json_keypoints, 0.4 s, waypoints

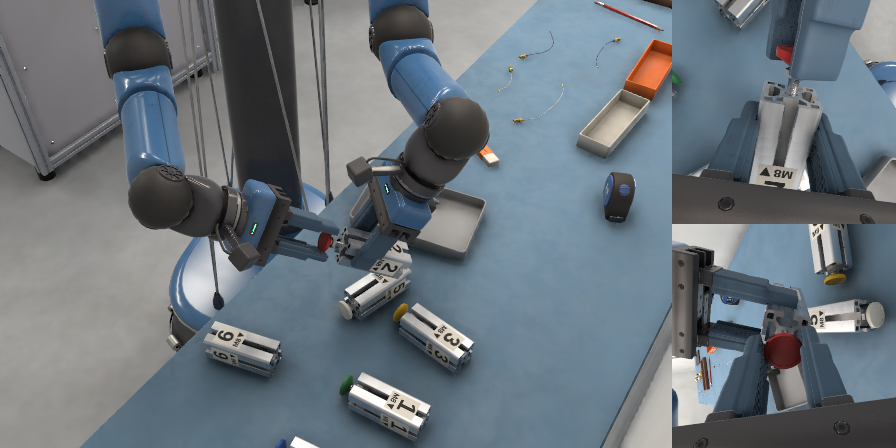R 610 39 160, -1 86 -50, 40 -46 -79, 29. L 610 92 136, 0 -50 -86, -100 -1 0, 40. Camera 1245 -43 870, -68 11 -73, 16 99 0
{"right": {"points": [611.3, -64.6, 219.9, 600.5, 50.4, 179.1, 620.2, 28.0, 140.2]}, "left": {"points": [610.2, 152.0, 239.2, 580.4, 91.4, 135.6, 640.1, 91.7, 135.4]}}

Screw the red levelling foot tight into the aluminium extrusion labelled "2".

{"right": {"points": [611.3, -64.5, 220.4, 597.5, 53.9, 185.6, 623.3, 24.8, 134.8]}, "left": {"points": [609.6, 150.9, 239.5, 599.8, 91.0, 135.5, 619.9, 91.1, 135.5]}}
